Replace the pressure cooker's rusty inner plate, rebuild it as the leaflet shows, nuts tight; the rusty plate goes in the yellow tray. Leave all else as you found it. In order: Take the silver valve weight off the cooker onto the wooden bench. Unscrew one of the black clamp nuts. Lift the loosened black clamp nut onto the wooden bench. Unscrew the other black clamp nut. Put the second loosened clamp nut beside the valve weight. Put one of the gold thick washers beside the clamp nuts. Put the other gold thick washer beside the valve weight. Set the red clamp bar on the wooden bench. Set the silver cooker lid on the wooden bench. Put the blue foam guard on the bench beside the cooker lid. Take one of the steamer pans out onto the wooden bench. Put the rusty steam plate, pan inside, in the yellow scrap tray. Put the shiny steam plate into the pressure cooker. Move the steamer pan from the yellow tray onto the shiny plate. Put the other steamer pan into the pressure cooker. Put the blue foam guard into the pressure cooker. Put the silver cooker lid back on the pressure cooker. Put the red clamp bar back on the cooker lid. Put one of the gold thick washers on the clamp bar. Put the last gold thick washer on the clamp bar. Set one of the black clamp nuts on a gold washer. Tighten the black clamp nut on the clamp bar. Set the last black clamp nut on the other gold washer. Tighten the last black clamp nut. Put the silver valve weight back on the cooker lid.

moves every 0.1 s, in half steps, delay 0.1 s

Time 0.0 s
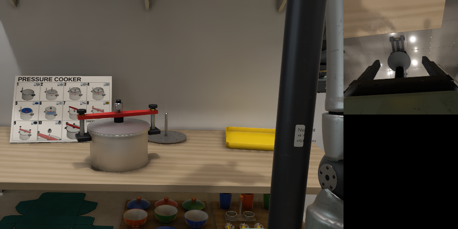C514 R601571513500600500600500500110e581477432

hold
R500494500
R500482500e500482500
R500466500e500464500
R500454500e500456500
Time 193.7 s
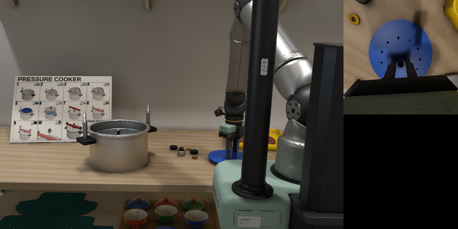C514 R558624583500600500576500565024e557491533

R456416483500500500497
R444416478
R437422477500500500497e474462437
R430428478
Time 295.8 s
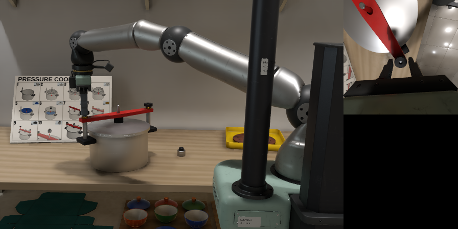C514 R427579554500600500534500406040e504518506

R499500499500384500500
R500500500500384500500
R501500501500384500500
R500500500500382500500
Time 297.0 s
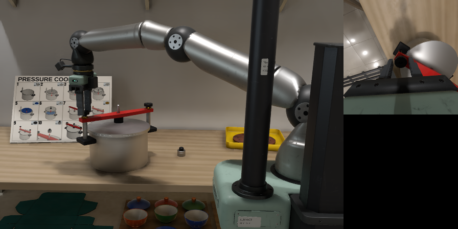C514 R427579554500600500512500599040e507518512

R500500500500384500500
R500500500500384500500
R500500500500384500500
R500498500500382500500
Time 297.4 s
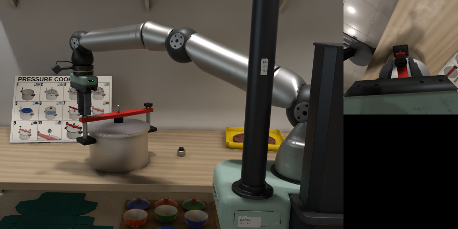C514 R427579554500600500431500572040e508519513

R500500500500382500500
R500502500500384500500
R500500500500384500500
R500500500500384500500
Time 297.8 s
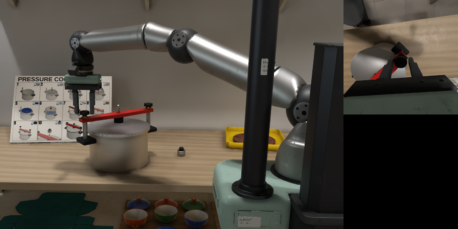C514 R427579554500600500400500491040e509519515

R500500500500386500482
R500500500500424500500
R500500500500470500500
hold
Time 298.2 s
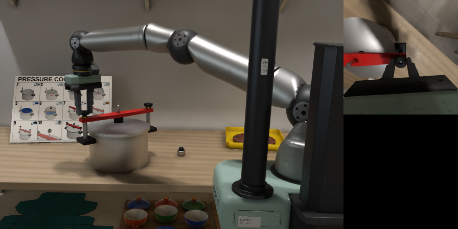C514 R427579554500600500428500431030e509520516

R500500500500502500500
R500500500500540500491
R500500500500588500500
R500500500500612500500
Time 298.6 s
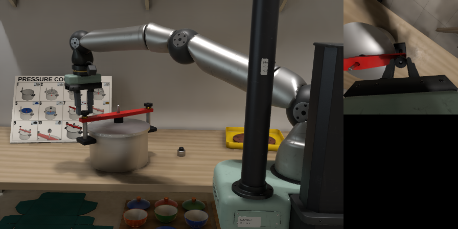C514 R427579554500600500415500448030e509520516

R500500500500616500500
R500500500500616500500
R500500500500616500500
R500500500501618501500
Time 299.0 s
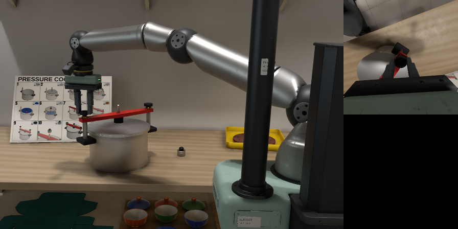C514 R427579554500600500406500533030e509519515

R500500500501618501500
R500500500500618500500
R500500500500616500500
R500500500501616501500
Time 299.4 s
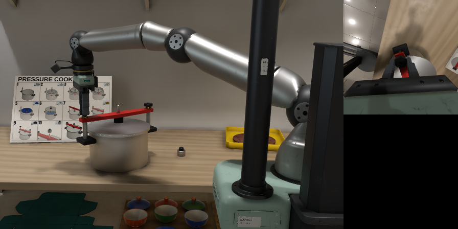C514 R427579554500600500467500594030e508519513

R500500500500618500500
R500500500500618500500
R500500500501616499500
R500500500501616499500
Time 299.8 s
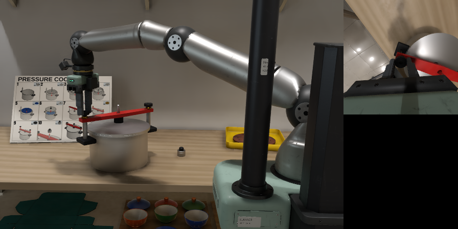C514 R427579554500600500553500585030e507518511

R500500500501616499500
R500500500500618500500
R500500500501618499500
R500500500500616500500
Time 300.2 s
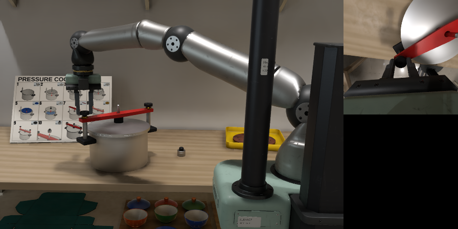C514 R427579554500600500599500512030e506518509

R500500500500616500500
R500500500500616500500
R500500500500616500500
R500500500500618500500
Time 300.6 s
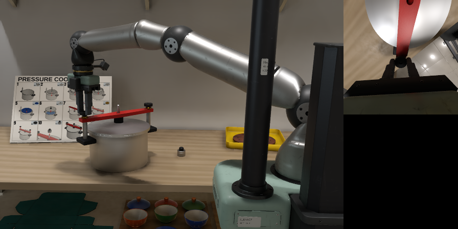C514 R427579554500600500572500431030e505518507

R500500500500614500500
R500500500500576500500
R500500500500530500500
hold
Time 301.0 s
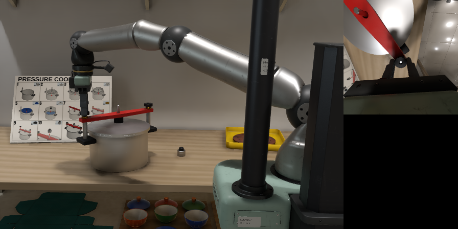C514 R427579554500600500513500401030e504518506

hold
R500500500500500500510
hold
hold
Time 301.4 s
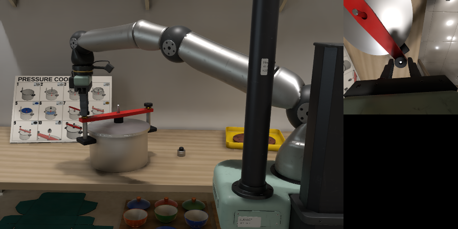C514 R427579554500600500512500401040e504518506

hold
R500500500500482500500
R500500500500436500500
R500500500500398500500
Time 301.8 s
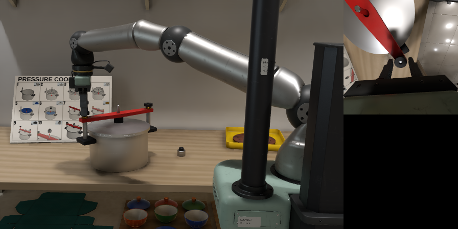C514 R427579554500600500524500403040e504518506

R500500500500386500500
R500500500500384500500
R500500500500382500500
R500500500500382500500
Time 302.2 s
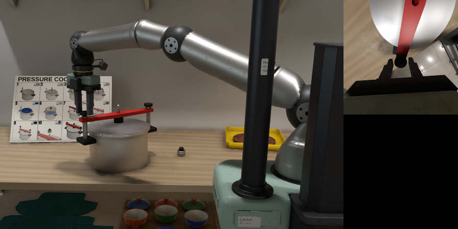C514 R427579554500600500590500456040e505518508

R500500500500384500500
R500500500500384500500
R500500500501382499500
R500500500501382499500
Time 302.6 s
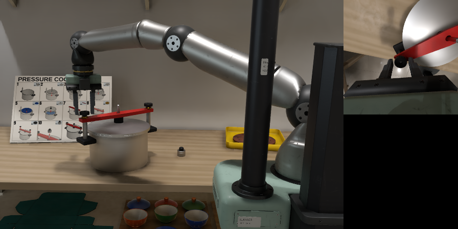C514 R427579554500600500591500542040e506517510

R499500499500384500500
R500500500499384499500
R500500500500384500500
R500502500500384500500
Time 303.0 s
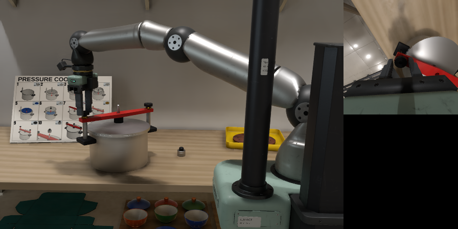C514 R427579554500600500524500597040e507518511

R501500499500382500500
R500500500500382500500
R500500500500384500500
R500500500501384499500
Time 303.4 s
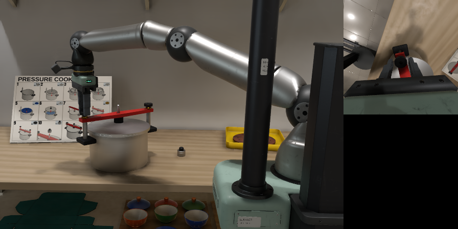C514 R427579554500600500439500579040e508518513

R500500500501384499500
R500500500500384500500
R500500500500384500500
R500500500500382500500
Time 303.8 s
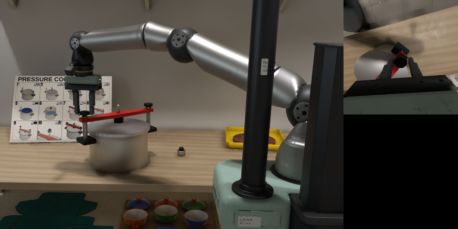C514 R427579554500600500400500503040e509519515

R500500500500382500500
R500500503500402500482
R500500500500448500500
R500500500500486500500
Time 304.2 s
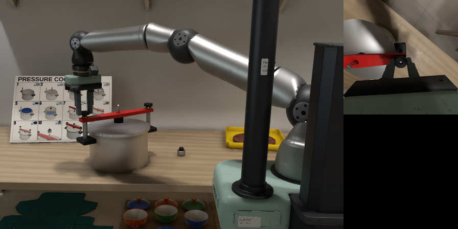C514 R427579554500600500427500432030e510520516

hold
R500500500500518500491
R500500500500564500500
R500500500500602500500
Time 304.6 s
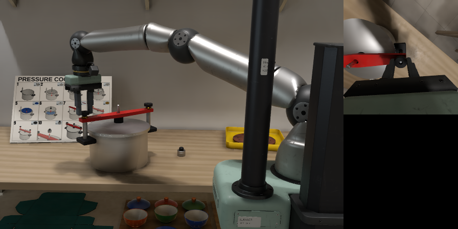C514 R427579554500600500420500440030e510519516

R500500500500616500500
R500500500500618500500
R500500500500616500500
R500500500500616500500
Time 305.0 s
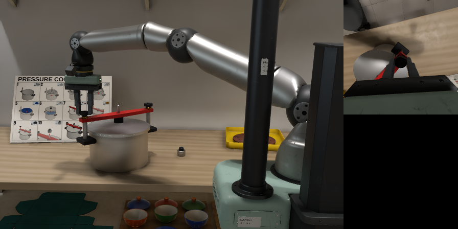C514 R427579554500600500403500522030e509519515

R500500500500618500500
R500500500500616500500
R500500500500616500500
R500500500501618501500
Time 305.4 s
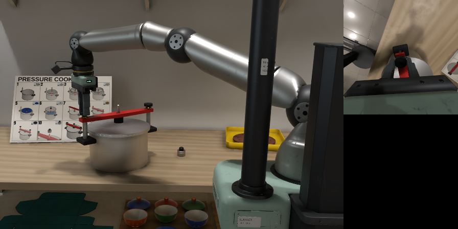C514 R427579554500600500456500590030e508519513

R500500500501618501500
R500500500500616500500
R500500500500616500500
R500500500501616501500
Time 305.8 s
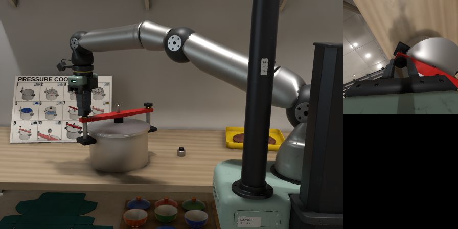C514 R427579554500600500542500591030e507519511

R500500500500618500500
R500500500500618500500
R500500500500616500500
R500500500500616500500
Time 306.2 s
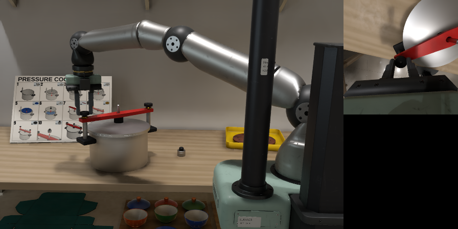C514 R427580554500600500597500523030e506518509

R500500500500618500500
R500500500500616500500
R500500500500616500500
R500500500500616500500
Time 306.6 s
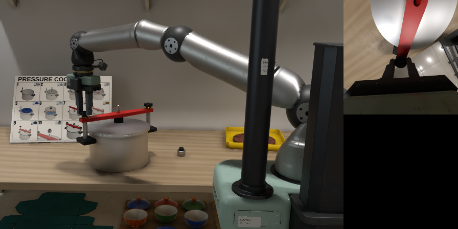C514 R427580554500600500579500439030e505518508

R500500500500616500500
R500500500500598500500
R500500500500554500500
hold
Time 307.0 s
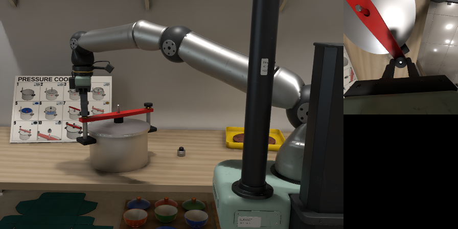C514 R427580554500600500515500401030e504518506

hold
R500500500500500500510
hold
hold
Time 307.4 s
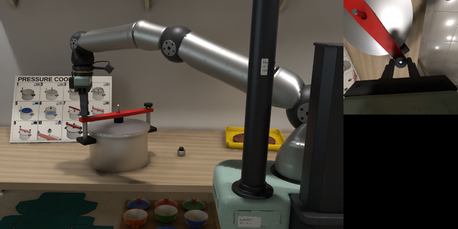C514 R427580554500600500512500401040e504518506

hold
R500500500500496500500
R500500500500460500500
R500500500500414500500
R500500500501390499500
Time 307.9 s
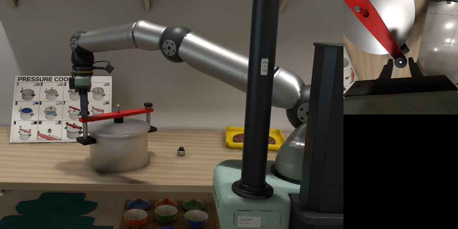C514 R427580554500600500525500403040e504518506

R500500500500384500500
R500500500500382500500
R500500500500382500500
R500500500500384500500
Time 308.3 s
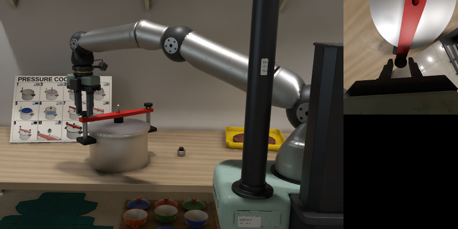C514 R427580554500600500590500456040e505517508

R500500500500384500500
R500498500500382500500
R500500500501382499500
R500500500501384499500
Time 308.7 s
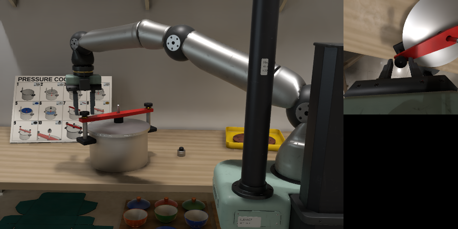C514 R427580554500600500590500543040e506517510

R500500500499384499500
R500500500499384499500
R500502500500384500500
R500500500500382500500
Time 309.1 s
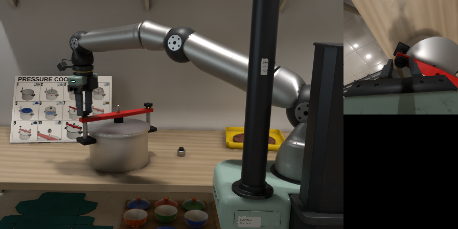C514 R427580554500600500524500597040e507518512

R501500501500382500500
R500502500500384500500
R499500499500384500500
R500500500500384500500
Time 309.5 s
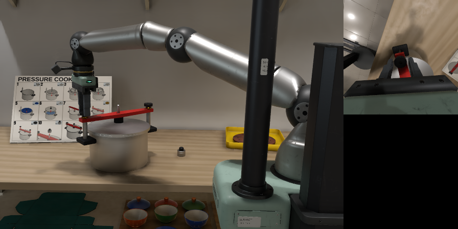C514 R427580554500600500439500579040e508519513

R501500501500382500500
R500498500500382500500
R499500499500384500500
R500500500500384500500
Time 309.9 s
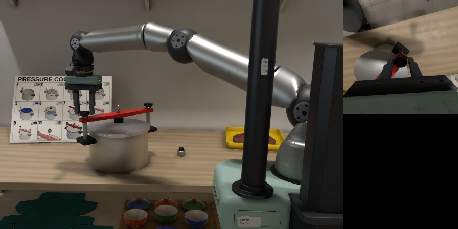C514 R427580554500600500400500502040e509520515

R500500500500386500460
R500500500500424500500
R500502500500470500500
hold
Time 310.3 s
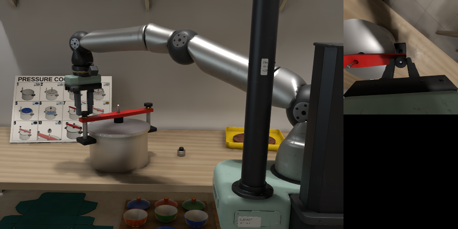C514 R427580554500600500426501432030e509520516

R500500500500504500500
R500502500500540500500
R500502500500586500500
R500502500500610500500
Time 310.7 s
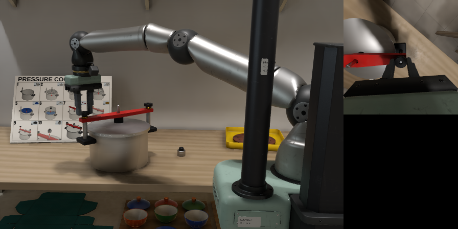C514 R427580554500600500420500440030e509520516

R500502500500614500500
R500502500501614501500
R500502500501614501500
R500502500500614500500
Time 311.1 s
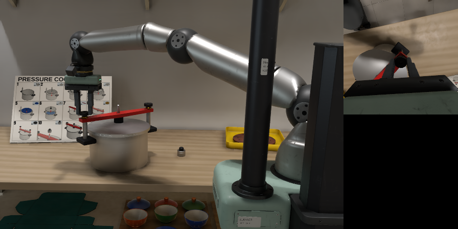C514 R427580554500600500402500520030e509519514

R500502500500614500500
R500502500501614501500
R500502500501614501500
R500502500500614500500
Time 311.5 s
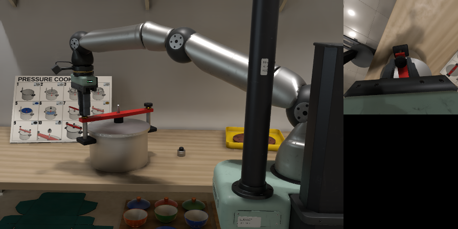C514 R427580554500600500453500588030e508519513

R500502500500614500500
R500502500501614501500
R500502500501612499500
R500502500501576499500
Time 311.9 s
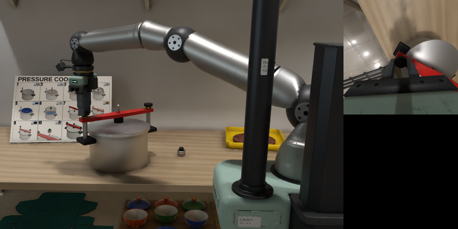C514 R427580554500600500537500593030e507518511

hold
hold
hold
R500500500501530499500
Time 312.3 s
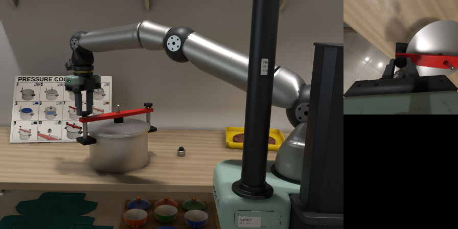C514 R427580554500600500565500576030e506518510

R500500500501558499500
R500500500501568499500
R500500500501568499500
R500500500501568499500
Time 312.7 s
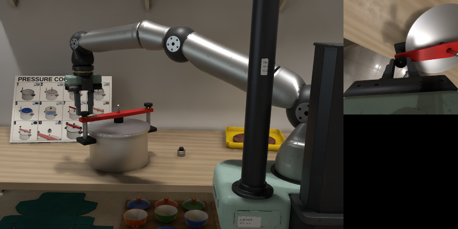C514 R427580554500600500587500549030e506518510

R500500500501566499500
R500500500501566499500
R500500500501568499500
R500500500501568499500
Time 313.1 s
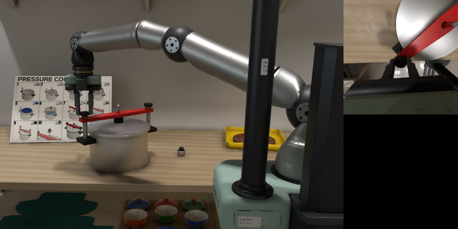C514 R427580554500600500600500499030e506518509

R500500500501568499500
R500500500501568499500
R500500500500568500500
R500500500500568500500
